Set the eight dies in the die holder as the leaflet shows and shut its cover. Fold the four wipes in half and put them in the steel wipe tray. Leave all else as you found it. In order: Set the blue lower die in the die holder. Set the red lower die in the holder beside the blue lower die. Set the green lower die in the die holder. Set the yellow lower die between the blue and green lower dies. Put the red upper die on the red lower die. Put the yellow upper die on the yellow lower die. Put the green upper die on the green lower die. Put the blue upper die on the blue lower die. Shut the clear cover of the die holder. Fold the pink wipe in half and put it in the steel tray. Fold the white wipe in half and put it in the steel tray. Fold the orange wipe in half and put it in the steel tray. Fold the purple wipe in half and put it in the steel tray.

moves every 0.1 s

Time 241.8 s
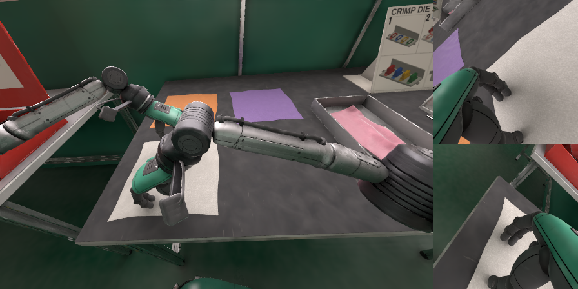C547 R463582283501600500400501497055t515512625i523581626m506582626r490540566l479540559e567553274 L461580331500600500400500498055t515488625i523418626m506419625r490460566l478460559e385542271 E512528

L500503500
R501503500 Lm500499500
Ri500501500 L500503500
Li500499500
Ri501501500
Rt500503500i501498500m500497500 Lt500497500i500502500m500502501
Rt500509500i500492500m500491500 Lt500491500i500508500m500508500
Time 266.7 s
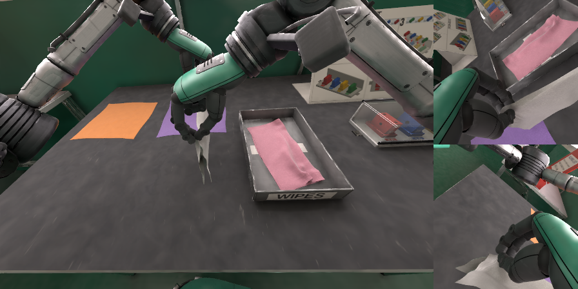C547 R486545297482598500402482498000t516546621i523556624m506554623r490543556l478541551e584543270 L484544346500600500400500498000t517456622i523443624m506445623r490457556l478458551e410532292 E512528

B504488500
hold
hold
hold
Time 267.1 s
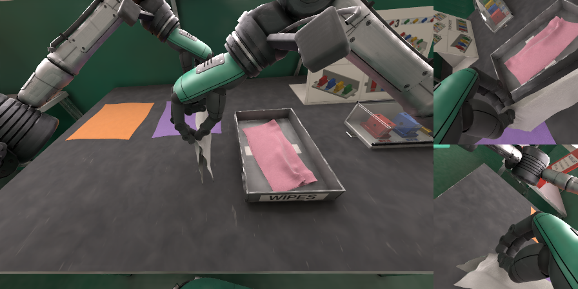C547 R486545297483598500402483498000t516546621i523556624m506554623r490543556l478541551e584543270 L484544346500600500400500498000t517456622i523443624m506445623r490457556l478458551e411532293 E512528

hold
hold
hold
hold
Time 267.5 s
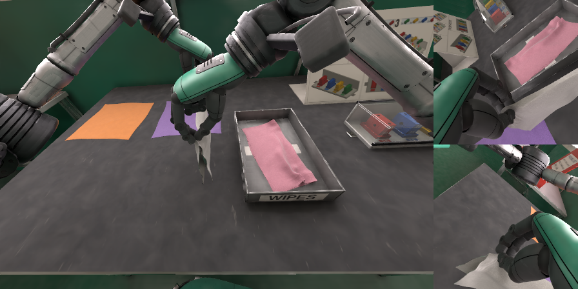C547 R486545297483598500402483498000t516546621i523556624m506554623r490543556l478541551e584543270 L484544346500600500400500498000t517456622i523443624m506445623r490457556l478458551e411532293 E512528

hold
hold
hold
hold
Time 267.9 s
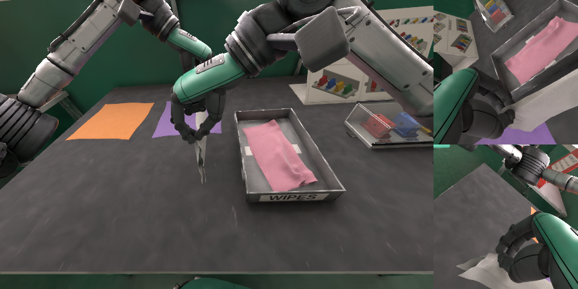C547 R486545297483598500402483498000t516546621i523556624m506554623r490543556l478541551e584543270 L484544346500600500400500498000t517456622i523443624m506445623r490457556l478458551e411532293 E512528

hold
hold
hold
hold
